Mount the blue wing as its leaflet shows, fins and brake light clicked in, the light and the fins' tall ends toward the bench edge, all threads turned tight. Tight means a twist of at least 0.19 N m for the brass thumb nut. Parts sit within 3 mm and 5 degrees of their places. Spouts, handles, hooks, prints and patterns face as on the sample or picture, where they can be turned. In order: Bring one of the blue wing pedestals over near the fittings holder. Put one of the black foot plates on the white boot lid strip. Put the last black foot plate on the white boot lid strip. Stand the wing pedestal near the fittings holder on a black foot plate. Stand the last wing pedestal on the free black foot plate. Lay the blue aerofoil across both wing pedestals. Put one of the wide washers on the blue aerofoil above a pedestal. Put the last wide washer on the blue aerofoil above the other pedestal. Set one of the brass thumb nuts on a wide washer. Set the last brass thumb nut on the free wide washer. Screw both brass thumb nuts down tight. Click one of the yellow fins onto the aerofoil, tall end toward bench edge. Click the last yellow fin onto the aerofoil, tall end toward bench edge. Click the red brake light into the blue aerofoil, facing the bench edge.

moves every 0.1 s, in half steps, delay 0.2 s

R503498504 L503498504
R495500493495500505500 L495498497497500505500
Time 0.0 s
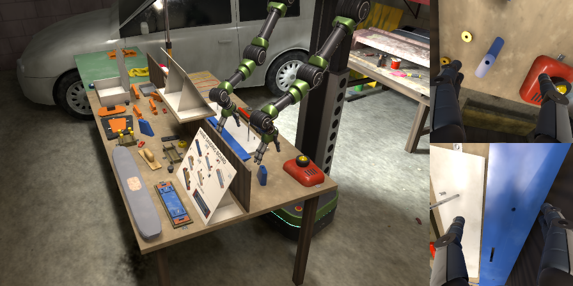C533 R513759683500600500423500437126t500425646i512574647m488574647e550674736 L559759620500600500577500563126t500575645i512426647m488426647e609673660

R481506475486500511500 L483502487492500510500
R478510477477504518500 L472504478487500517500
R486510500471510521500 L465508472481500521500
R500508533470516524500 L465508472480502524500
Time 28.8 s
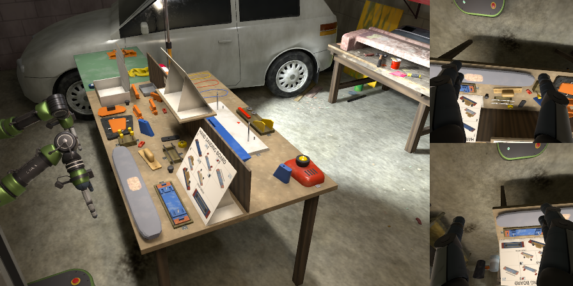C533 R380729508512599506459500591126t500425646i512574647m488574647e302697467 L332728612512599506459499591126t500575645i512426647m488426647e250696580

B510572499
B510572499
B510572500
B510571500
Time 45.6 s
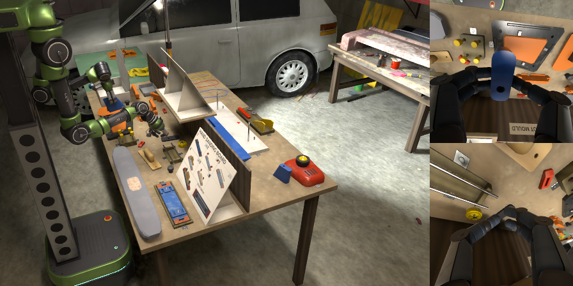C533 R419768684503587549407484534005t500490642i512512644m488512644e339712603 L347738729512599507459499591022t500519629i512480630m488480630e265708697

R531534576514472502500i500501500m500501500
R531534576514472502500
R531532574515472504500
R530530566515474504500
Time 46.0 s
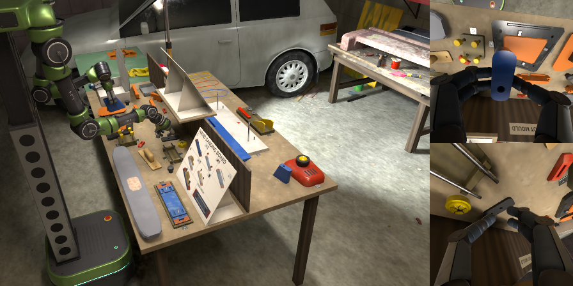C533 R424774697494583555403482517019t500481645i512518647m488518647e348710611 L347738729512599506459499591022t500519629i512480630m488480630e265708697

R526526558513478504500
R520520545509482503500
R514514534506486501500
R507508519
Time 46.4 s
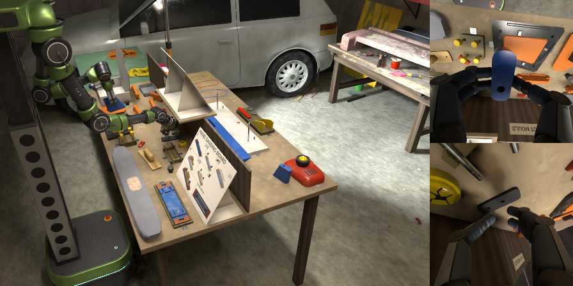C533 R429780708484578560402479501020t500481645i512518647m488518647e359707620 L347738729512599506459499591022t500519629i512480630m488480630e265708697

hold
hold
hold
hold
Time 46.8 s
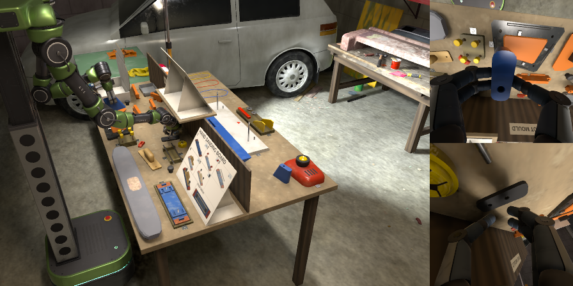C533 R431782713479577561403478494020t500481645i512518647m488518647e364704625 L347738729512599506459499591022t500519629i512480630m488480630e265708697

hold
hold
R498496498
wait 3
R497508505
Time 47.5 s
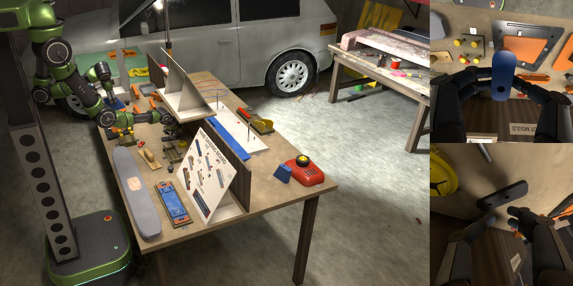C533 R431781713479577561403479494020t500481645i512518647m488518647e364704625 L347738729512599506459499591022t500519629i512480630m488480630e265708697

R496518511
R493526517
R493530517
R494528513502500500500
R495524507
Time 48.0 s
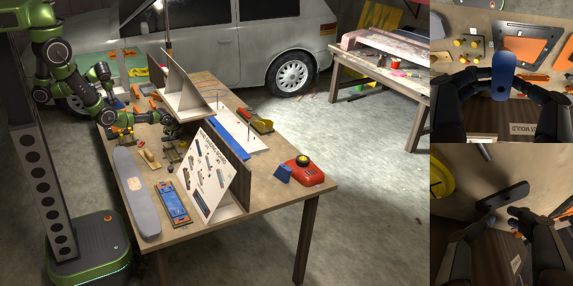C533 R430784715479577561403478494020t500481645i512518647m488518647e365703626 L347738729512599506459499591022t500519629i512480630m488480630e265708697

R496516501
R498508500
hold
hold
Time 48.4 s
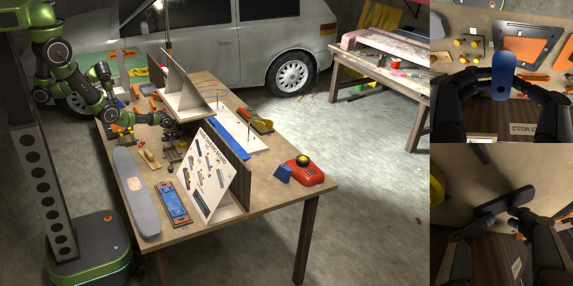C533 R430788716479576561403479494020t500481645i512518647m488518647e368702629 L347738729512599506459499591022t500519629i512480630m488480630e265708697

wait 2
R498500498
R498504498
R498508498
R498512498
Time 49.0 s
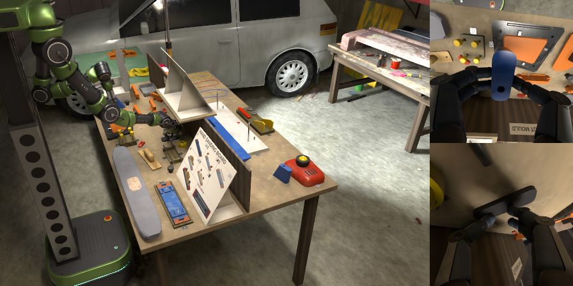C533 R430789717479576561403479494020t500481645i512518647m488518647e368701629 L347738729512599506459499591022t500519629i512480630m488480630e265708697

R497514496498500500500
Rt500498501
hold
R495510497t500497501
